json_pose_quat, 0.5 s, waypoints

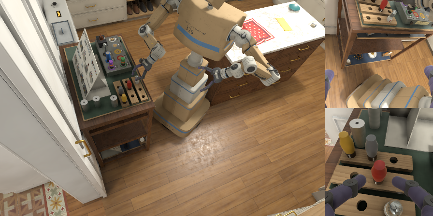R 549 -165 1026, 69 -27 -67, -36 -93 0, 37, tips 0 -27 146, 0 27 146. L 354 222 1148, 26 -69 -67, -61 -66 44, 126, tips 0 75 146, 0 -74 147. Base. Camera 1260 525 2224, -45 -28 -85, -63 77 8
{"right": {"position": [0.549, -0.165, 1.026], "rotation": [0.075, 0.898, -0.169, 0.400], "gripper": 0.037, "thumb": [0.000, -0.027, 0.146], "index": [0.000, 0.027, 0.146]}, "left": {"position": [0.354, 0.222, 1.148], "rotation": [0.323, 0.878, -0.258, 0.242], "gripper": 0.126, "thumb": [0.000, 0.075, 0.146], "index": [0.000, -0.074, 0.147]}, "base": [0.000, 0.000, 0.000]}

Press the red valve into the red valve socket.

{"right": {"position": [0.559, -0.168, 1.017], "rotation": [0.074, 0.898, -0.169, 0.400]}, "left": {"position": [0.355, 0.222, 1.148]}}
